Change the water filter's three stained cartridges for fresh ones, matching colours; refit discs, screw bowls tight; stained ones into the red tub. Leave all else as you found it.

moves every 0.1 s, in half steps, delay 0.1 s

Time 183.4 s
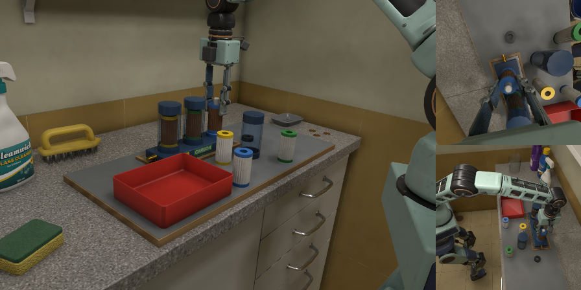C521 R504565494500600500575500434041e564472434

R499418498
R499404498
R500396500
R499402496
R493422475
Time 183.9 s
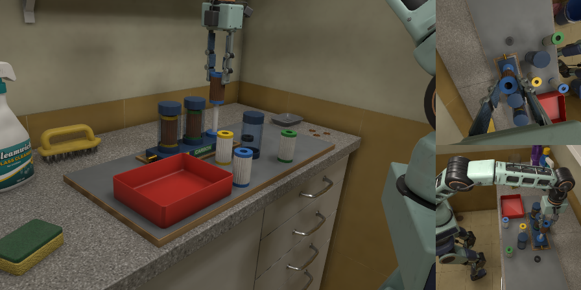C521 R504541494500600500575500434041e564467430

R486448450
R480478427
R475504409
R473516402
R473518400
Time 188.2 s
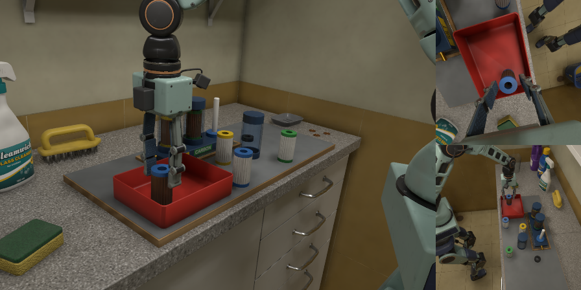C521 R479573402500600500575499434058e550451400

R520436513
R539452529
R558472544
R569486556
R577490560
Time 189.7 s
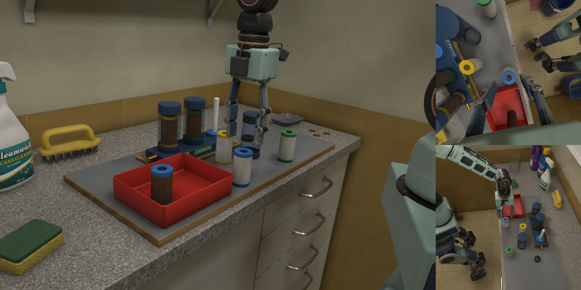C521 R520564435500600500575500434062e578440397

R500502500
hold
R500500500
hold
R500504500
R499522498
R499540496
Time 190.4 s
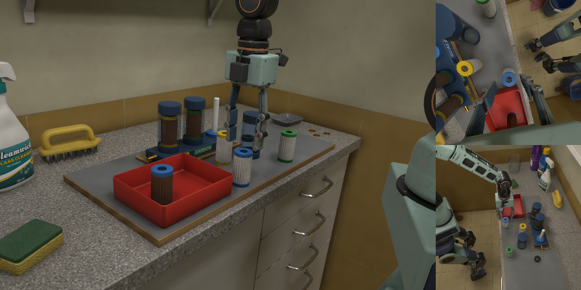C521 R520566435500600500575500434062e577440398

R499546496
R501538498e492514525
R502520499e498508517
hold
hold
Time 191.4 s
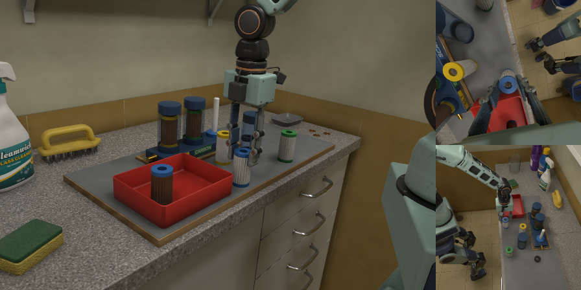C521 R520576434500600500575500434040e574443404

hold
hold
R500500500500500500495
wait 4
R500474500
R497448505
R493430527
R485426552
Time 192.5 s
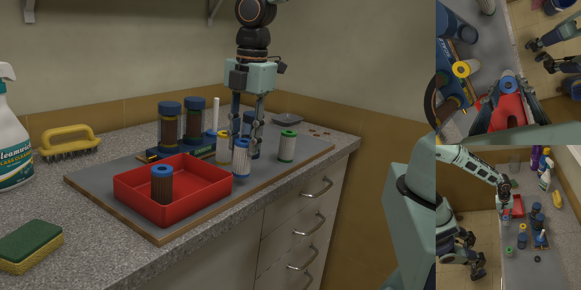C521 R520568435500600500575500434040e576442400

R482426569
R479428576
R479434581
R478438587
R477442589
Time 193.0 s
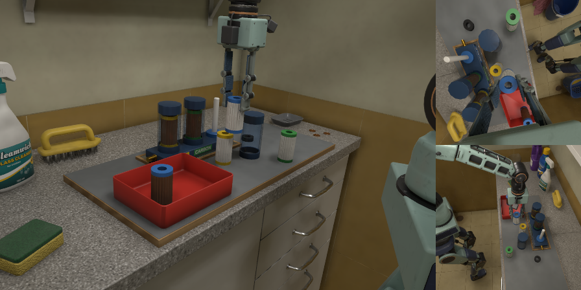C521 R515550453500600500575499434040e577443403

R476444587
R476444585
R474444586
R476452585
R476468579
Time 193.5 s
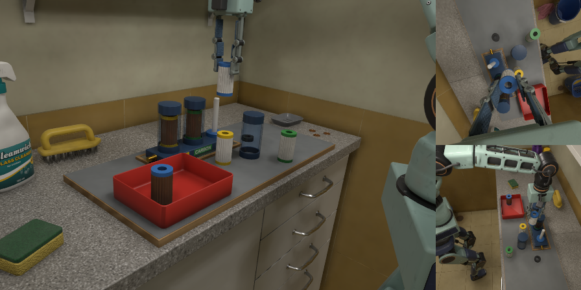C521 R508532479500600499575499434040e571452417

R480500572
R483532561
R489548536
R495546512
R499532498
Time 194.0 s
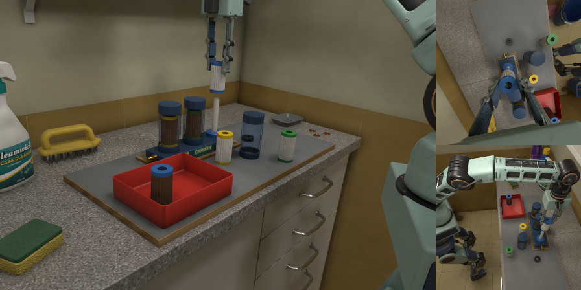C521 R504536494500600499575499434040e562466429

R499520498
R500512500
R500510500
R500508500
hold
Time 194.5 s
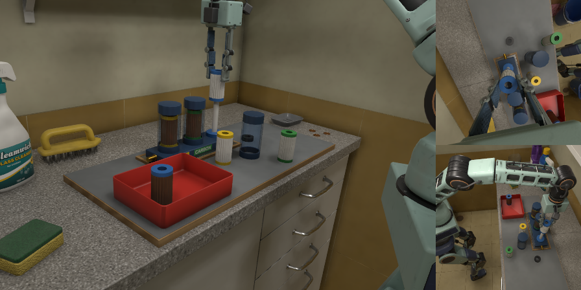C521 R504542494500600500575500434040e563467429

hold
hold
R500518500
R500538500
R500552500
R500556500
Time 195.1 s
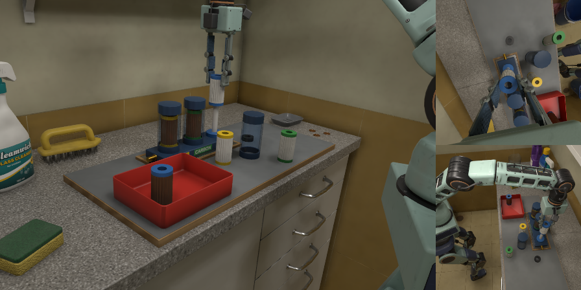C521 R504546494500600500575500434040e563467430

R500558500
R500558500e506514513
R500548500
R500536500
R500524500
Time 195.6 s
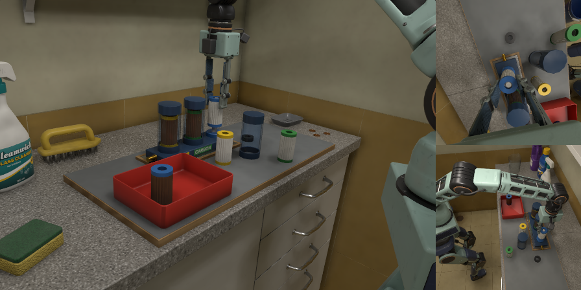C521 R504561494500600500575500434040e563471433

R500514500
R502506499
R502504499500500500518
R500502500
hold
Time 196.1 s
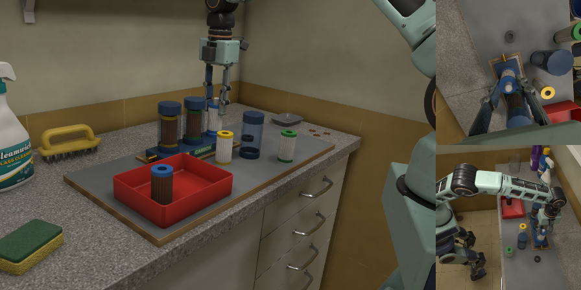C521 R504565494500600500575500434040e563472434

hold
hold
R500500500
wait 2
R500476500
R500450500
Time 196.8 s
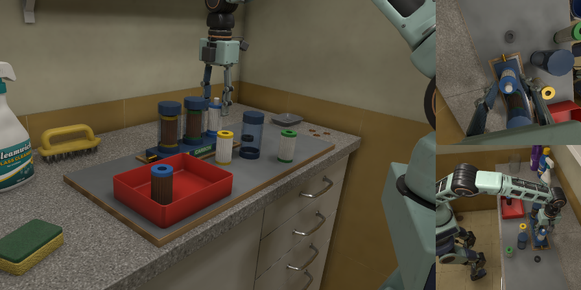C521 R504565494500600500575500434058e563472434

R500428500
R502422501500500500497
R522432513
R544456525
R557492534
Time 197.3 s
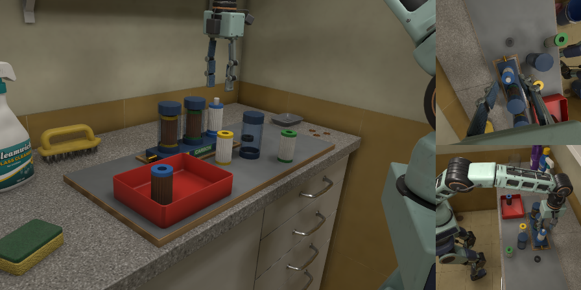C521 R506548495500600500575500434055e565467431

R557526532
R549558528
R545580527
R544588525
R544588525
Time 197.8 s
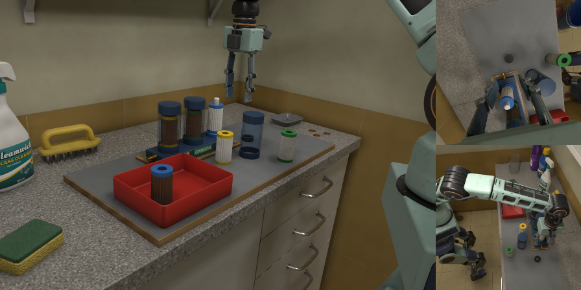C521 R521560504500600500575500434055e571469435

R542584526
R539580522
R525566514
R510548506
R505528503
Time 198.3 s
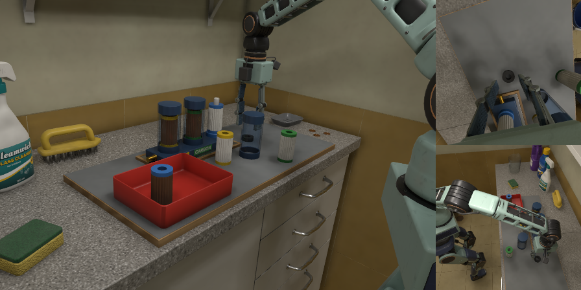C521 R530579510500600500575500434055e575477441

R502514501
hold
hold
hold
R500512500
R499526498
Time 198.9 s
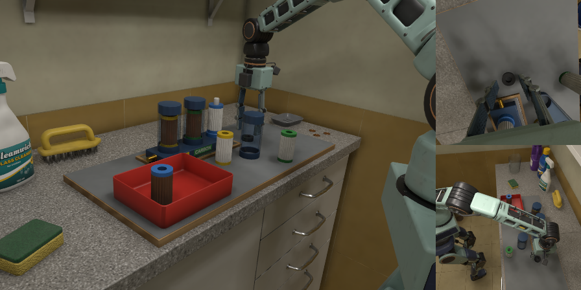C521 R531583510500600500575500434055e575479442

R499528498
R500520500
R500510500
hold
hold
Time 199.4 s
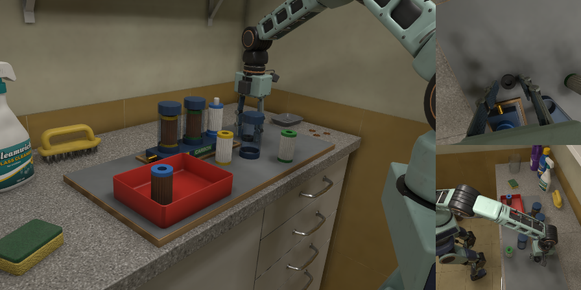C521 R531589510500600500575500434055e574481443

R500500500500500500476
R500500500
hold
hold
hold
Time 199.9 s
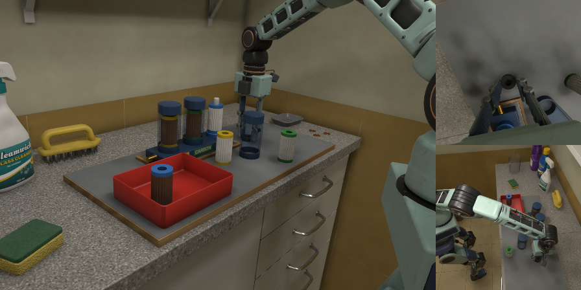C521 R531589510500600500575500434037e574481443

hold
R500500500500500500493
R500500500500500500504
hold
hold
hold
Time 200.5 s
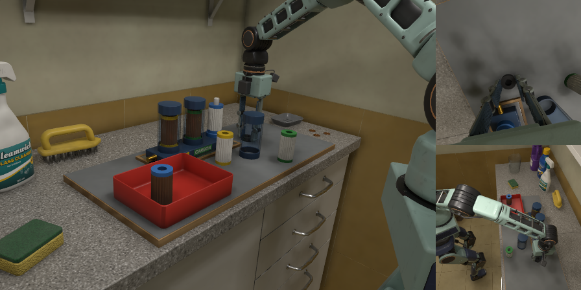C521 R531589510500600500575500434037e574481443

hold
R500478500
R498452499
R485430492e504472484
R473418485
R468410482
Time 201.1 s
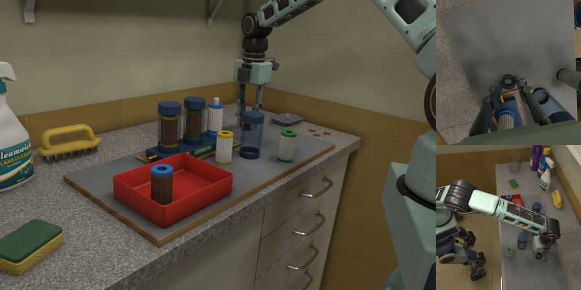C521 R528577508500600500575500434037e575477441

R468408480
R468410480
R466410480
R463414479
R458424476
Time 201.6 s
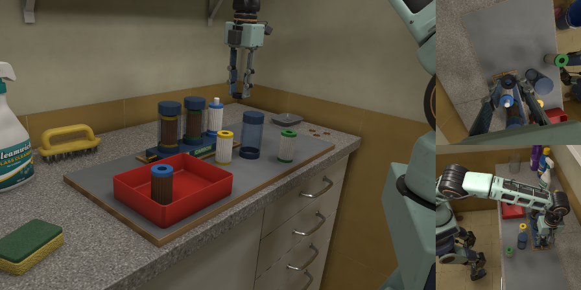C521 R519552503500600500575500434037e572468434

R451450472
R446478469
R448512471
R458538476
R478548487
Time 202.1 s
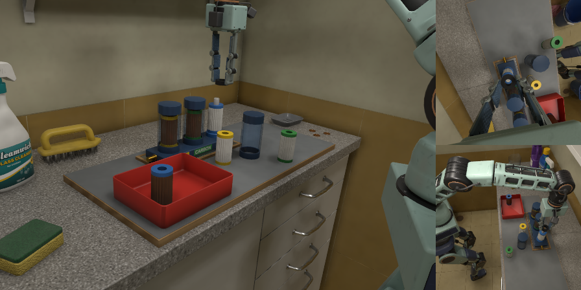C521 R506545495500600500575500434037e565466430

R493542496
R500530500
R502518501
R502514499
R500512500
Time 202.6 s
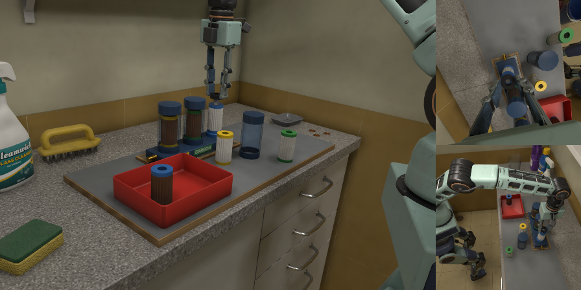C521 R504554494500600500575500434037e564468431

hold
hold
R500500500
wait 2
R500506500
R500512500
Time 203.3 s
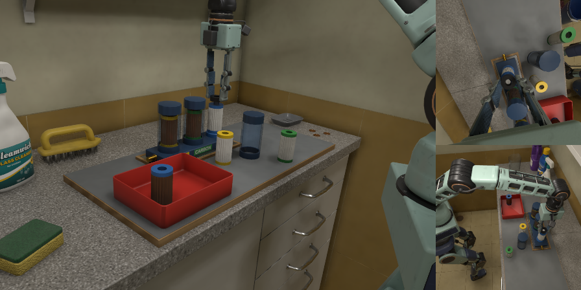C521 R504555494500600500575500434037e563469431

R500514500
R500510500
R500506500
R500504500500500500517
hold
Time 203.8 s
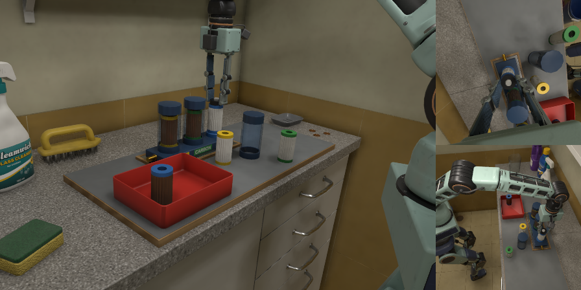C521 R504558494500600500575500434037e563469432

hold
hold
hold
hold
R500476500500494500522
R503454497500482500500
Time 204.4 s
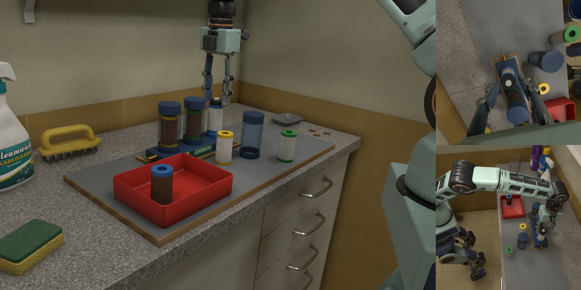C521 R504558494500600500575500434054e563469432

R523450485500462500500
R544460471500442500500
R556474464498426501500e563454479
R560488461498416501500e567460480
R560496461498416499500e563464479
